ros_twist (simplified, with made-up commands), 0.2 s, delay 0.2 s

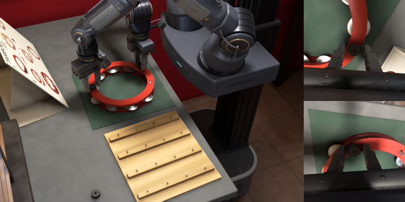R 303 -9 859, 0 0 -100, -20 98 0, 35. L 500 40 858, 0 0 -100, 94 34 0, 35. Camera 681 1041 1766, -27 -66 -70, -93 37 0

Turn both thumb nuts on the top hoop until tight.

right_twist: {linear: {x: 0.000, y: 0.000, z: 0.000}, angular: {x: 0.00, y: 0.00, z: 0.00}}
right_gripper: {position: 0.000}
left_twist: {linear: {x: 0.000, y: 0.000, z: 0.000}, angular: {x: 0.00, y: 0.00, z: 0.00}}
left_gripper: {position: 0.000}
